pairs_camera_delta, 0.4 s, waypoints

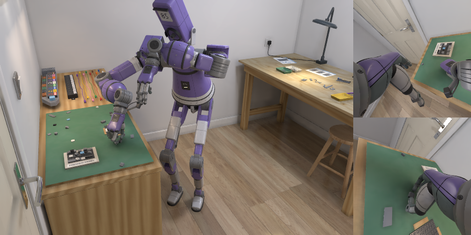R -277 118 1423, 0 89 45, -33 43 -84, 12, tips 17 28 106, 17 66 108, 6 43 74, -10 40 66. L -142 -95 1320, 0 89 46, 32 -43 84, 96, tips 15 12 123, 21 -106 124, 4 -106 125, -13 -107 122. Base. Camera 766, 0 -89 -46

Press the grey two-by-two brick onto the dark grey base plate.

R: position x=+0 y=+0 z=+0 grip=-8 thumb thumb_x=+0 thumb_y=+5 thumb_z=+0 index index_x=+0 index_y=-5 index_z=+0 middle middle_x=+0 middle_y=+1 middle_z=+0 ring ring_x=+0 ring_y=+0 ring_z=+0 | L: position x=+0 y=+0 z=+0 | base forward=+0 left=+0 turn_left=+0.0
